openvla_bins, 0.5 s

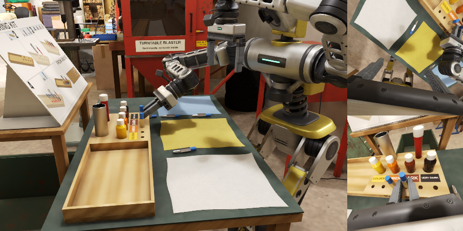R -108 -8 1027, -79 61 -5, -32 -35 88, 16. L 152 -155 856, 1 93 37, -55 -31 77, 110. Base. Camera 453, -1 -93 -37

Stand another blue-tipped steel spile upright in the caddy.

128 135 130 128 128 128 0 128 128 128 128 128 128 255 128 128 128
